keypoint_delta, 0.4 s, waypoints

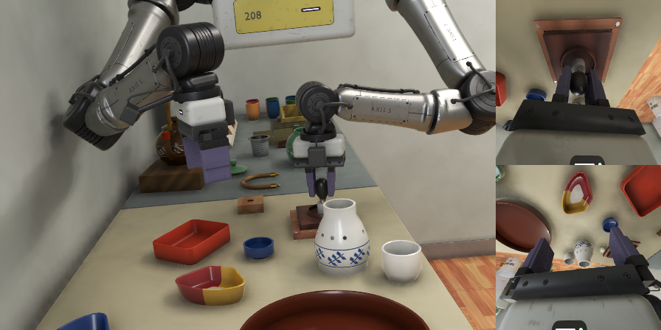R -83 215 823, 2 100 -1, -34 1 94, 94. L 111 348 1070, 0 100 0, 97 0 -23, 26. Base. Camera 424, -3 26 97, 99 10 0

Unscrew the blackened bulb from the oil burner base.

R500500500 L500500501489500534510500466
